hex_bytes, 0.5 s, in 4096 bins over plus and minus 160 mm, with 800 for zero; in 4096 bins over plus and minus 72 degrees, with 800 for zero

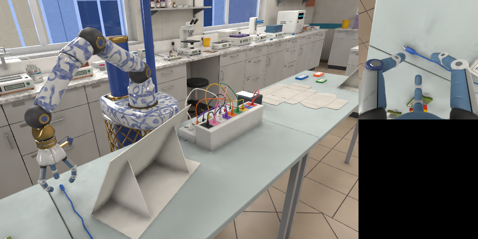R -456 536 664, 1 100 -2, 65 -2 -76, 63, tips 0 -39 147, 34 19 147, -34 20 147. Base. Camera 593, -2 42 91, 100 4 0

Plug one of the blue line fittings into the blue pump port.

8018058508008008009F78007D78007967C581085E7C880D800800800
